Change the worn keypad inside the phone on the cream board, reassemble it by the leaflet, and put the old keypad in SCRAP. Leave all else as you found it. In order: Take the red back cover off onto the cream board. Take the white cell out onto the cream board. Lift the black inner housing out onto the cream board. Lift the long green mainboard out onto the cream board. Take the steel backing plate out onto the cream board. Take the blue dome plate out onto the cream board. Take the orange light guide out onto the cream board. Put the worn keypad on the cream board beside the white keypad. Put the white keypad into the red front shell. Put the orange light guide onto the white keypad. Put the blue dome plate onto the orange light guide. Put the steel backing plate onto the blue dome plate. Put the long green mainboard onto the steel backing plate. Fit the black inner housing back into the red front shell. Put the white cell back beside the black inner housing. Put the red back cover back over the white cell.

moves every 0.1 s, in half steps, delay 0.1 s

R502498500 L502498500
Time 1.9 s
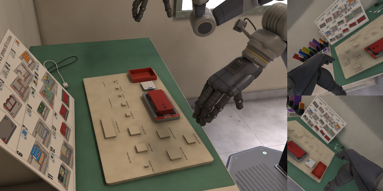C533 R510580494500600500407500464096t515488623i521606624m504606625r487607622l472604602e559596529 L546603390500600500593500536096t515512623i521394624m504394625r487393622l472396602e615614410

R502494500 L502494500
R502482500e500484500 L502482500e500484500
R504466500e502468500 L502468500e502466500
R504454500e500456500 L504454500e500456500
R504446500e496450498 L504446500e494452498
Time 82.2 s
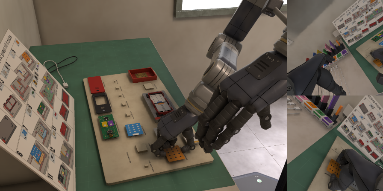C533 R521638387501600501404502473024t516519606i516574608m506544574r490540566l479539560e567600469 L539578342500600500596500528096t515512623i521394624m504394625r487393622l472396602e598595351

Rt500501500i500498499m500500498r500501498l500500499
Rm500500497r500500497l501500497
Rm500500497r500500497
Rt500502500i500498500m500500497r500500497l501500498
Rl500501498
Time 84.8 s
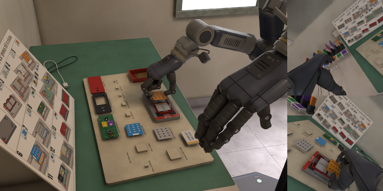C533 R513630446491599494405489471023t517520606i516573608m506544569r490541561l479540555e611609483 L539578342500600500596500528096t515512623i521394624m504394625r487393622l472396602e598595351

hold
hold
hold
hold
R500504502500500502500
R500508502502500504500
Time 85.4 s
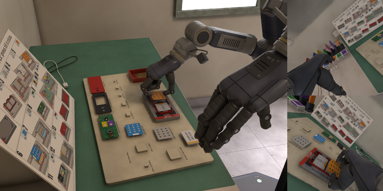C533 R512632447490599494405489471023t517520606i516573608m506544569r490541561l479540555e611609482 L539578342500600500596500528096t515512623i521394624m504394625r487393622l472396602e598595351

R502508502
R502506500500500502500
R504504500
R506500502498500498500
R504500504495500492500
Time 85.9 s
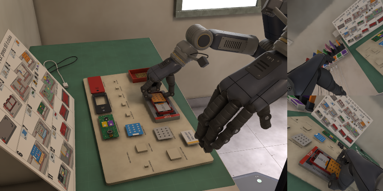C533 R513633447490599494405488471023t517520606i516573608m506544569r490541561l479540555e613609482 L539578342500600500596500528096t515512623i521394624m504394625r487393622l472396602e598595351

R502502504491498483500
R500504502493498483500
R498504502499500488500
R500504502500500494500
hold
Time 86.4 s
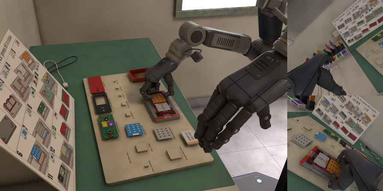C533 R513634448501600490404498471023t517521606i517572608m506544569r490541561l479540555e607609483 L539578342500600500596500528096t515512623i521394624m504394625r487393622l472396602e598595351

R502502502504500500500
R502502502510500503500
R502502500510500503500
R502502498508500503500
Rt499500500i500499499m500500501r500500501l500500501
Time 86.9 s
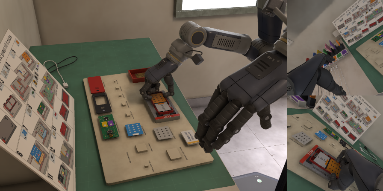C533 R513635448499600497404498471023t517520606i517572608m506544569r490541561l479540555e606609484 L539578342500600500596500528096t515512623i521394624m504394625r487393622l472396602e598595351

Rt499498501i500502500m500500504r500500502l500499502
Rt498496501i500505500m500500505r500499505l500499504
R502502500i499505500m500500504r500499503l501499503
Rt498496501r500500502
Rm500500501r500500501
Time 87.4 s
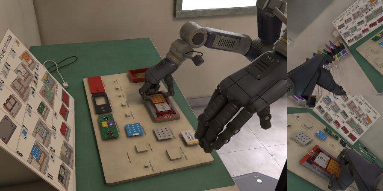C533 R512634447499600497404498470027t515519607i516577607m506544574r490540565l479539559e606609484 L539578342500600500596500528096t515512623i521394624m504394625r487393622l472396602e598595351

Rt499496500l500500501
Rt501498500
Rt502498500
hold
Rt502498500
R504496500
R502488498t502497500
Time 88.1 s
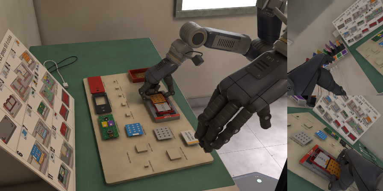C533 R513635448499600497404499470030t516516607i516578607m506544574r490540566l479539560e606609484 L539578342500600500596500528096t515512623i521394624m504394625r487393622l472396602e598595351

R495474486t500499500
R484468467t499500500
R470476440502500500500t499501500
R460490417502500498500
R457500407502500498500e383478506
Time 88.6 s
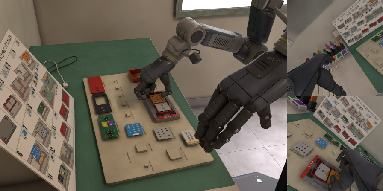C533 R507629435500600498405499470030t516516607i516578607m506544574r490540566l479539560e589608487 L539578342500600500596500528096t515512623i521394624m504394625r487393622l472396602e598595351

R455504405502502498500
R456508409502502500500
R464512415502500500500
R476522442
R486526469498500500500
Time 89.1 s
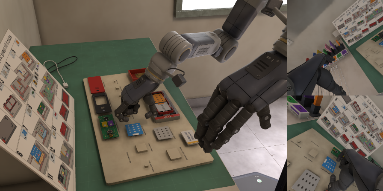C533 R496633412501600502404502471030t516516607i516578607m506544574r490540566l479539560e566600481 L539578341500600500596500528096t515512623i521394624m504394625r487393622l472396602e598595351

R495518490
R500506500
hold
hold
hold
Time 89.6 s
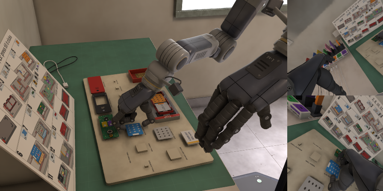C533 R495635411501600500404501471030t516516607i516578607m506544574r490540566l479539560e566600480 L539578342500600500596500528096t515512623i521394624m504394625r487393622l472396602e598595351

R502500502500504500500
R500502504500508500500
R500506502
R502508502
R502508502
R502506502
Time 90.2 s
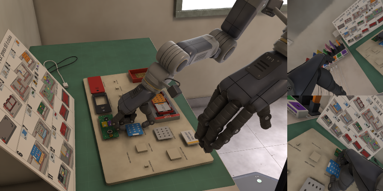C533 R495637411502600500403502475030t516516607i516578607m506544574r490540566l479539560e566601480 L539578342500600500596500528096t515512623i521394624m504394625r487393622l472396602e598595351

hold
hold
Rt500502499i500496500
Rt501504499i501495500
Rt501505499i501495500
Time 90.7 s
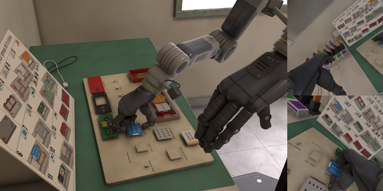C533 R495638411501600500403502474026t516518607i516575607m506544574r490540566l479539560e566601480 L539578342500600500596500528096t515512623i521394624m504394625r487393622l472396602e598595351

Rt501505500i501495500
Rt500501500i500499500
Ri500498499m500500499r500500499l500500499
Rm500500497r500500497l500500497
Rt500502499i500498499l501500497
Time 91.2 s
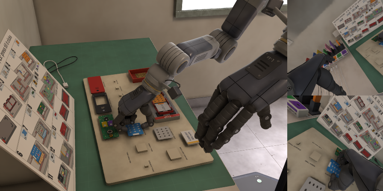C533 R495637411501600500403501474024t517519607i517572607m506544573r490540565l478539559e566601480 L539578342500600500596500528096t515512623i521394624m504394625r487393622l472396602e598595351

Rm500500497r500500497
Rm500500497r500501498l500501498
hold
hold
hold
R502496500
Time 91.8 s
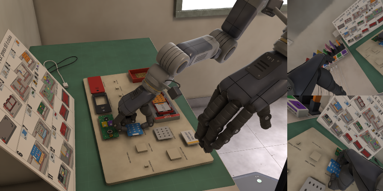C533 R495637411501600500403502474023t517520606i517573607m506544569r490541562l478540556e566601480 L539578342500600500596500528096t515512623i521394624m504394625r487393622l472396602e598595351

R502492500
R502486502
R505474512
R512464527500500502500
R526468554498498504500
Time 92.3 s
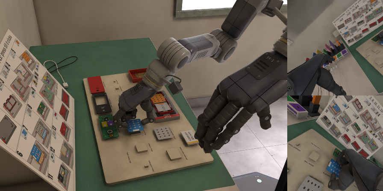C533 R496632413501600500403501474023t517520606i517573607m506544569r490541562l478540556e567601481 L539578342500600500596500528096t515512623i521394624m504394625r487393622l472396602e598595351

R540478579495498508500
R547488594493496508500
R549494598495496510500
R547496596495498510500
R544500585495498508500
